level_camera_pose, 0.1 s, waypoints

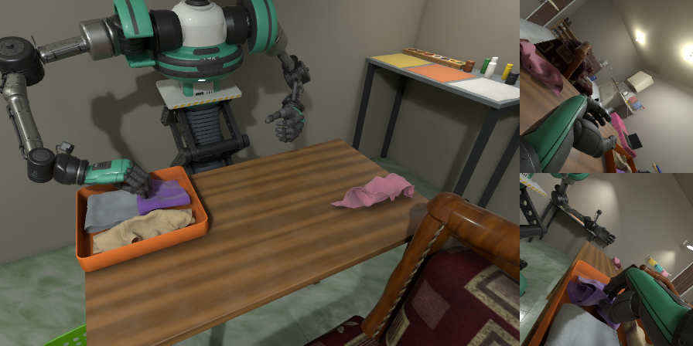R -298 493 639, 46 88 14, 84 -48 26, 1, tips 16 42 122, 21 58 125, 4 57 124, -12 54 122, -27 56 109. L 43 377 797, -74 -9 -67, -67 -1 74, 26, tips 15 -26 124, 21 -67 125, 4 -67 125, -13 -68 121, -28 -69 109. Base. Camera 541, 0 56 83, 100 -1 0
R426623410546588514584452526001t500500500i500500500m500500500r500500500l500500500 L511594449426491433433499574026t500500500i500500500m500500500r500500500l500500500 B500500500

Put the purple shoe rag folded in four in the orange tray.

R423624408542590513586456527001t500504498i500497498m500498499 L511594449426491433433499574025
